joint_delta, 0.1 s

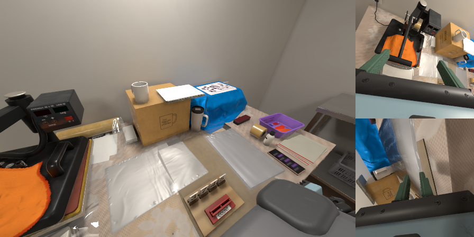R joints 100 131 -136 124 -98 -23 74, 213 -550 53, 85 -9 -52, -52 7 -85, 22. L joints 45 105 41 112 114 -88 -139, 368 398 580, 75 -17 -64, -2 -97 24, 110. Torso joints 409. Base. Head -29 34. Camera 190 -43 574, 73 -40 -56, -48 -88 0

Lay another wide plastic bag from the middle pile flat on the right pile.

R435534562539494525525503 L500500500500500500500500
